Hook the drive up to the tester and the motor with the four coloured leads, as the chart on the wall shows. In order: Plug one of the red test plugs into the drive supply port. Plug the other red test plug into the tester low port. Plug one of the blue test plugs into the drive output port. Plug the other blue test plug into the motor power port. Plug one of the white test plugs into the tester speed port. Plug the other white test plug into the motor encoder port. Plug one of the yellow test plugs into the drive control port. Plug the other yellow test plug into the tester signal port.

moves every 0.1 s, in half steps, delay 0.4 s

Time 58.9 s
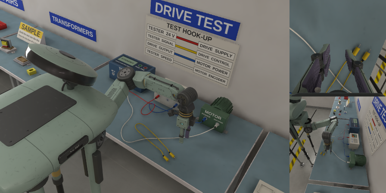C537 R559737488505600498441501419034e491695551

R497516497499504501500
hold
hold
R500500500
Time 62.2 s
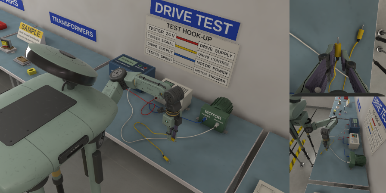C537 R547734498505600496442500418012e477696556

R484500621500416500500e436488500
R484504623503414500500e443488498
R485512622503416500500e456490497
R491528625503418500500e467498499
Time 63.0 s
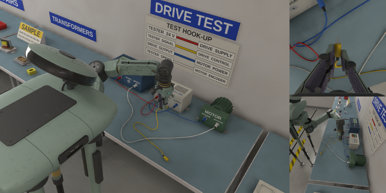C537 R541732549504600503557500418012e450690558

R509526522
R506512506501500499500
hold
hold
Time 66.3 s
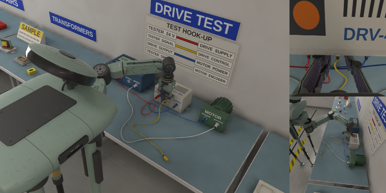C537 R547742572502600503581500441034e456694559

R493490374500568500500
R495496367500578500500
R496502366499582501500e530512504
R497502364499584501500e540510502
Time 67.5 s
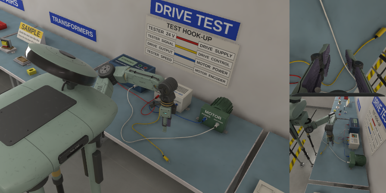C537 R542735501505600499460501409034e474694557

R499536469499520499500
R500524489499508499500
R500510497
hold
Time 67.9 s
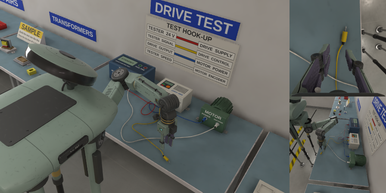C537 R542743479503600496423500436034e489699553

R500500500
hold
hold
hold
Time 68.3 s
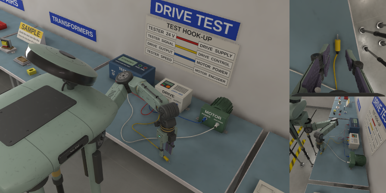C537 R541747476503600496419500441034e490701553

R500510500500500500490
R501522499
R503530500
R501530499
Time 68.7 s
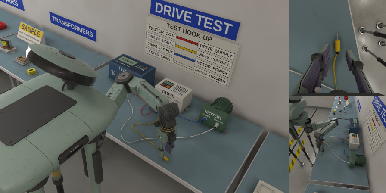C537 R541747476503600496419500441034e490701553

R500524500e499506501
R500516500
hold
hold
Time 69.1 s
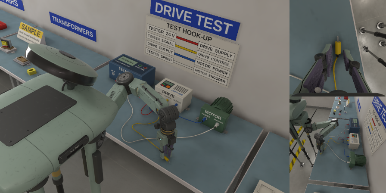C537 R542752476503600496419500441024e491704553

R500502500500498500476
hold
hold
hold
hold
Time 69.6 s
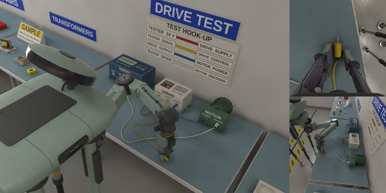C537 R542754476503600496419500441024e490704553

hold
hold
hold
hold
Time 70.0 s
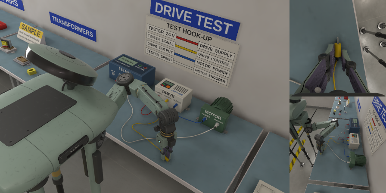C537 R542754476504600496420500441013e490704553

hold
R500484500
R499466501
R495444511500498500500
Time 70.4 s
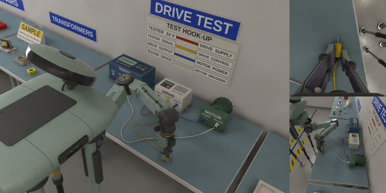C537 R542754476503600496420500441012e490704553

R486430529500494500500
R474422556500484500500e437468517
R462426580499472501500e408472523
R450428604500460503500e373458522
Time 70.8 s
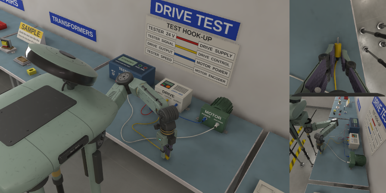C537 R541748477504600496420500440012e489701553

R443436617501454501500e353452511
R440456620501450501500e356474506
R440476623501448501500e364496500
R440492626501448501500e362486484
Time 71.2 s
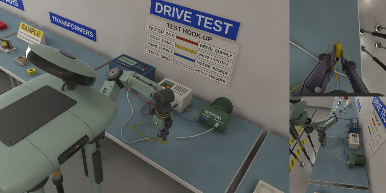C537 R534732493504600496432500426012e470695558

R440500623501448501500e372486474
R440500623501448501500e389500474
R442502624501448501500e410516478
R442502624501448501500e423512476
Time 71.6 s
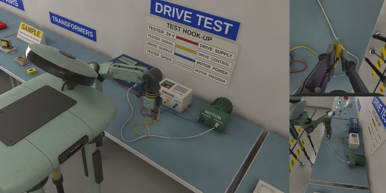C537 R522726518505600498463500407012e441691557

R440502623501448501500e426482462
R439500624501448501500e434472459
R440500626503448500500e453484468
R443502623503448500500e469498481
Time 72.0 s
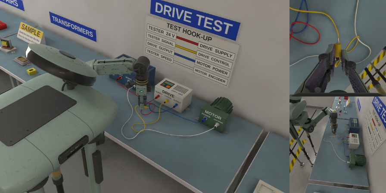C537 R509726543505600499500499400012e420693552

R442504624501448501500e481498488
R443510623501450501500e489504495
R446522626503450500500e499506501
R452542628503450500500
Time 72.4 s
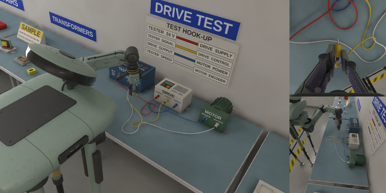C537 R496726569505600501537499407012e409689545

R461558624501454501500
R479564605501466501500
R493562582503476503500e527528524
R505546549504488501500e523514517
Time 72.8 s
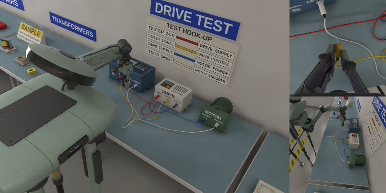C537 R484730595504600502567499426012e409691545

R509528522
R507514510
hold
R503502500500500500500
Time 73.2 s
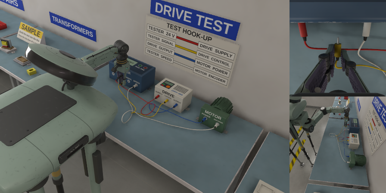C537 R481742612503600503580500440012e414697550

hold
hold
R507500507500498500500
R513500512499498501500
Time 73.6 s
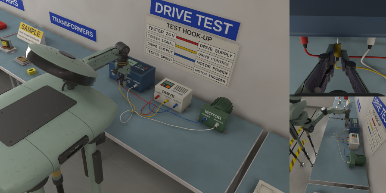C537 R482743613503600504580500440012e415697551

R516500515
R512500517
R513500518501500499500
R515500520503500497500
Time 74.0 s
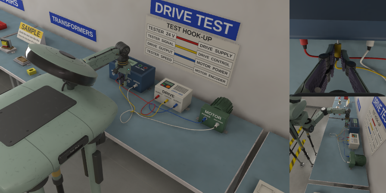C537 R484743614503600504581500441012e417697552

R516500521
R516500521506500497500
R515500520
hold
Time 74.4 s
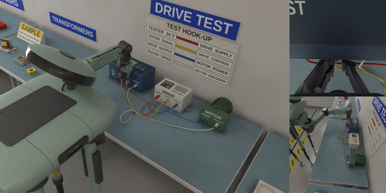C537 R486744618502600503581500441012e421698554

R507498507
R501498501503500497500
R499498499501500499500
R500498497
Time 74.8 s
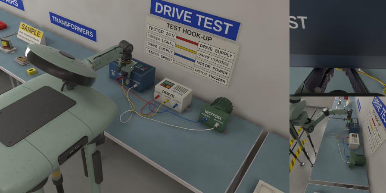C537 R487744619502600503581500441012e423698554

R500498497
R500498497500500500500
hold
hold
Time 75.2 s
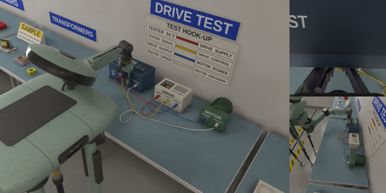C537 R487744619502600504581500441012e422698554

R500498497500500500511
hold
R499498499
hold
R499496499499500499536
R497486497e500488497
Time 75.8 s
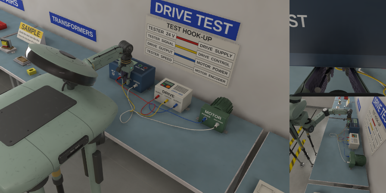C537 R487744618502600504581500441017e421698554

R493472490e496476493
R483458478e483474486
R471448461e466474478
R459444447e451470467
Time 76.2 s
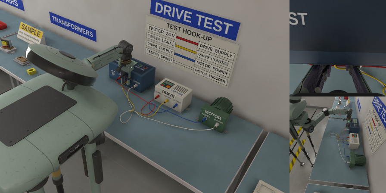C537 R487743618503600503581500441030e421698554

R455450443
R457458444499500501500
R467472454
R478486468
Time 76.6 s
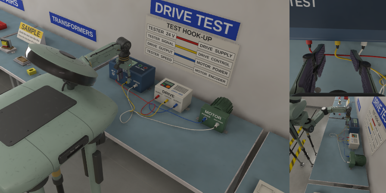C537 R482734612503600504581500441060e414692549

R488498483
R494500494
hold
R500500500
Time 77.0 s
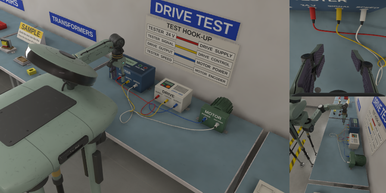C537 R474726602502600504581500442060e406689543

hold
hold
hold
hold
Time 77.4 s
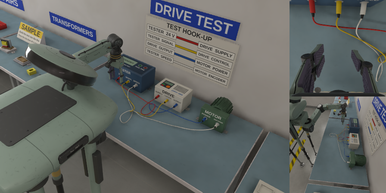C537 R473726600502600503581500442060e405689542

hold
hold
hold
hold
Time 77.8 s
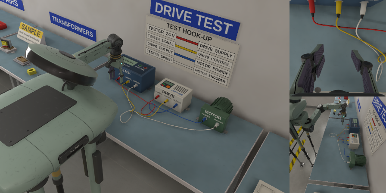C537 R473726600502600503581500441060e405689542

hold
hold
hold
hold
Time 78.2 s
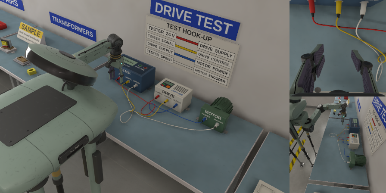C537 R473726600502600503581500441060e405689542

done
